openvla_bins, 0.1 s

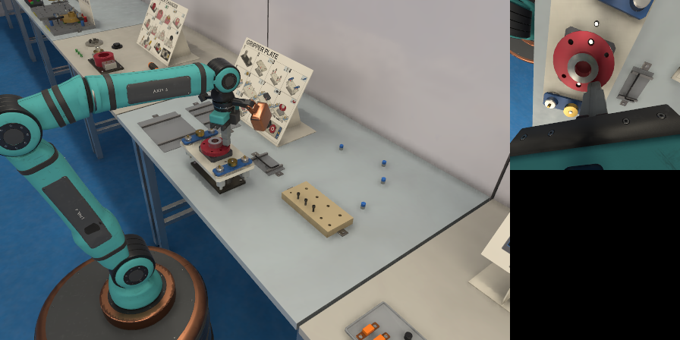R -91 -91 1327, 1 80 60, 40 -55 73, 0. Base. Camera 1700, -1 -80 -59

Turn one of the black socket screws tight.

128 128 129 128 159 150 0 128 128 128
